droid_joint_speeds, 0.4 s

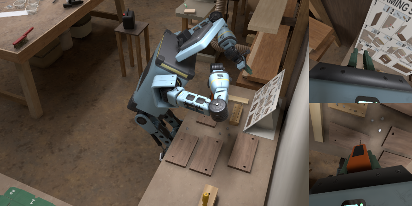R joints 125 35 -79 133 105 -97 -95, 331 -114 1014, 1 0 -100, 26 -97 0, 42. L joints 144 43 -120 122 52 -64 -88, 572 190 994, 71 0 -70, 1 -100 0, 18. Torso joints 400. Base. Camera 274 -1604 2312, -16 72 -68, 98 17 -5

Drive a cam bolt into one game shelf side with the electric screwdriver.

[-0.09, -0.01, -0.08, 0.00, -0.15, 0.04, -0.01, 0.71, 0.00, 0.00, 0.00, 0.00, 0.00, 0.00, 0.00, 0.84, 0.000, 0.000, 0.000, 0.000]
